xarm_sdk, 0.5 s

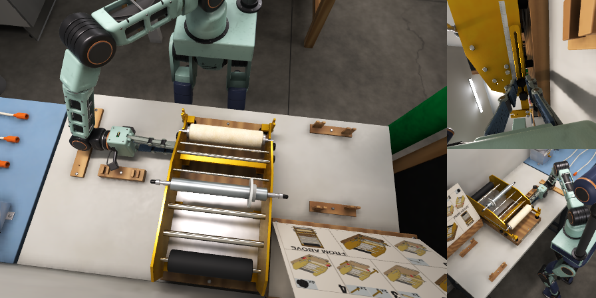R 440 -73 77, 2 100 0, 14 -1 -99, 23. Base. Camera 703 114 871, -33 -2 -94, -10 99 1
arm.set_servo_cartesian([440.2, -73.1, 77.2, -90.2, -7.8, -1.1])
arm.set_gripper_position(139)
base.move(0.0, 0.0, 0.0)

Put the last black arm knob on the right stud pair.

arm.set_servo_cartesian([439.2, -74.1, 78.2, -89.8, -5.2, -0.4])
arm.set_gripper_position(81)
